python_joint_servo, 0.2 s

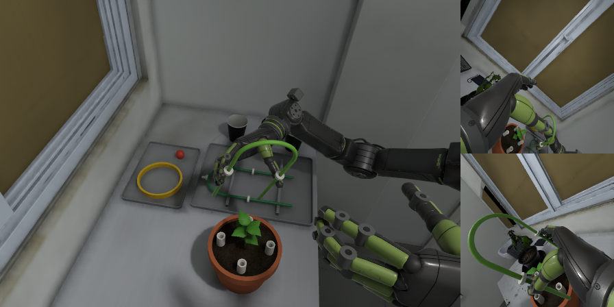R joints 30 44 6 93 103 -63 29, 535 -287 269, 10 96 -25, 98 -6 17, 96, tips 1 -17 118, 24 112 120, 3 110 121, -15 112 116, -28 116 94. L joints 89 29 -49 118 44 -66 133, 472 -40 496, 25 -96 -10, -97 -25 -5, 96, tips 15 12 123, 21 -106 124, 4 -106 125, -13 -107 122, -28 -104 102. Torso joints 295. Base. Camera 671 154 781, -14 -71 -69, -99 15 4
right.servo_j([0.518, 0.776, 0.112, 1.614, 1.795, -1.104, 0.499])
right.gripper.move(0.096)
right.move_thumb(0.001, -0.017, 0.118)
right.move_index(0.024, 0.112, 0.120)
right.move_middle(0.003, 0.110, 0.121)
right.move_ring(-0.015, 0.112, 0.116)
right.move_little(-0.028, 0.116, 0.094)
left.servo_j([1.555, 0.504, -0.857, 2.062, 0.763, -1.150, 2.320])
left.gripper.move(0.096)
left.move_thumb(0.015, 0.012, 0.123)
left.move_index(0.021, -0.106, 0.124)
left.move_middle(0.004, -0.106, 0.125)
left.move_ring(-0.013, -0.107, 0.122)
left.move_little(-0.028, -0.104, 0.102)
torso.move(0.295)
base.move(0.000, 0.000, 0.000)

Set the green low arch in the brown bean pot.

right.servo_j([0.456, 0.766, 0.075, 1.731, 1.695, -0.933, 0.724])
right.move_thumb(0.000, 0.003, 0.123)
right.move_index(0.024, 0.106, 0.122)
right.move_middle(0.003, 0.103, 0.122)
right.move_ring(-0.016, 0.106, 0.119)
right.move_little(-0.028, 0.117, 0.093)
left.servo_j([1.561, 0.502, -0.856, 2.058, 0.767, -1.153, 2.319])
torso.move(0.293)
